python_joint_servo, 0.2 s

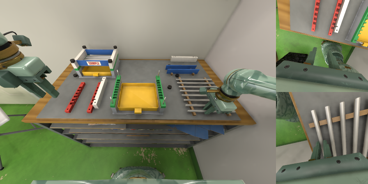R joints 95 76 -95 122 112 -97 -14, 412 -353 34, 0 0 -100, 100 -1 0, 11. L joints 139 71 -105 129 153 -121 99, 374 300 219, 1 0 -100, -1 -100 0, 36. Torso joints 247. Base. Head 0 50. Camera 182 0 457, 64 0 -77, 0 -100 0
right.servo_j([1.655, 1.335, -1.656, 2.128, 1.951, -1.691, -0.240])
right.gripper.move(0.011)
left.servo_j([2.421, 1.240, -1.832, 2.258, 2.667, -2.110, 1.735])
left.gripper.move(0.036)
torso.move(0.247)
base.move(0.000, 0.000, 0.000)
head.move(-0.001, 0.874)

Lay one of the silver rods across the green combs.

right.servo_j([1.684, 1.341, -1.641, 2.136, 1.996, -1.733, -0.223])
right.gripper.move(0.008)
